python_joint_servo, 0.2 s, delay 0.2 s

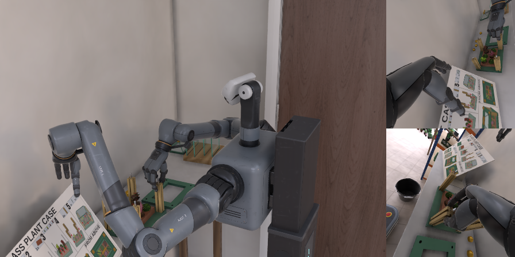R joints 52 55 -45 136 80 -70 6, 412 14 131, 0 1 -100, 19 98 1, 11, tips 16 27 123, 25 63 125, 6 45 64, -14 43 57. L joints 16 81 33 110 108 -100 -9, 450 399 333, 1 -1 -100, -76 64 -1, 96, tips 17 13 122, 29 -106 123, 6 -107 125, -18 -107 121. Torso joints 573. Camera -452 1290 1015, 44 -81 -39, -88 -47 -3
right.servo_j([0.915, 0.953, -0.785, 2.378, 1.389, -1.214, 0.113])
right.gripper.move(0.011)
right.move_thumb(0.016, 0.027, 0.123)
right.move_index(0.025, 0.063, 0.125)
right.move_middle(0.006, 0.045, 0.064)
right.move_ring(-0.014, 0.043, 0.057)
left.servo_j([0.271, 1.415, 0.567, 1.916, 1.879, -1.750, -0.154])
left.gripper.move(0.096)
left.move_thumb(0.017, 0.013, 0.122)
left.move_index(0.029, -0.106, 0.123)
left.move_middle(0.006, -0.107, 0.125)
left.move_ring(-0.018, -0.107, 0.121)
torso.move(0.573)

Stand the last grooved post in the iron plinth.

right.servo_j([0.914, 0.952, -0.785, 2.378, 1.387, -1.213, 0.113])
right.gripper.move(0.022)
right.move_thumb(0.017, 0.019, 0.123)
right.move_index(0.026, 0.071, 0.125)
right.move_middle(0.006, 0.043, 0.070)
right.move_ring(-0.014, 0.041, 0.062)
